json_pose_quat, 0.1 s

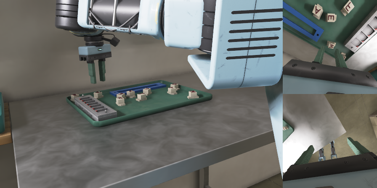R 406 -148 268, 0 0 -100, 0 -100 0, 110. L 579 518 74, 0 1 -100, -73 68 0, 33. Base. Camera -365 417 263, 96 -5 -26, -7 -100 -5
{"right": {"position": [0.406, -0.148, 0.268], "rotation": [0.000, -1.000, 0.000, 0.000], "gripper": 0.110}, "left": {"position": [0.579, 0.518, 0.074], "rotation": [0.003, -0.401, 0.916, 0.002], "gripper": 0.033}, "base": [0.000, 0.000, 0.000]}

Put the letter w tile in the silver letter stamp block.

{"left": {"position": [0.578, 0.519, 0.067]}}
